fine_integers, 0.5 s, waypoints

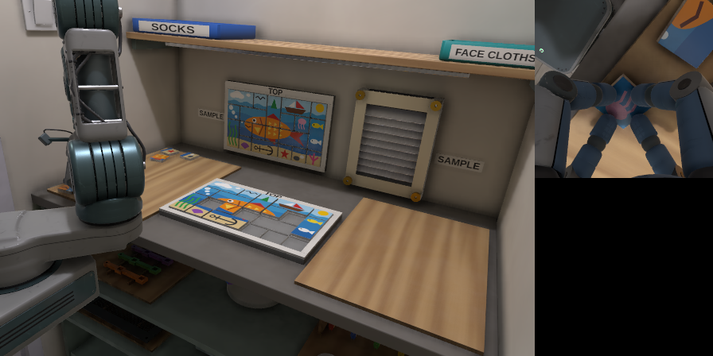R 360 142 33, 0 0 -100, 99 -13 0, 28, tips 0 -24 155, 23 0 155, 0 23 155, -24 0 155. Base. Camera -266 -631 455, 84 40 -37, 45 -89 6
36009,14160,3264,23570,20684,13,2791,0,-2383,15484,2297,0,15458,0,2308,15465,-2387,0,15512,0,0,0

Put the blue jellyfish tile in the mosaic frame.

36813,11770,5854,22395,22052,-49,1296,0,-1383,15084,698,0,14654,0,608,14665,-587,0,14612,-2,0,-2
